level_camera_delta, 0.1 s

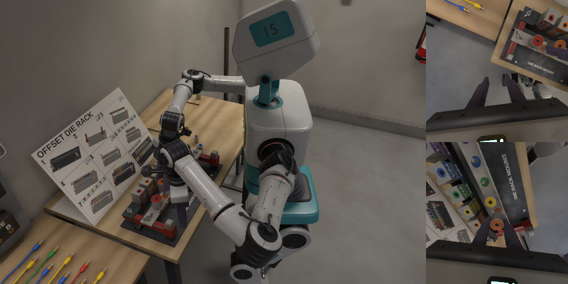R -194 871 830, -20 97 -15, 60 0 -80, 35. L -103 812 634, 0 100 0, -13 0 99, 47. Base. Camera 1004, -1 63 77, 100 1 0

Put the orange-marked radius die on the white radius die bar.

R500504500500500500465 L500500500 B500500500
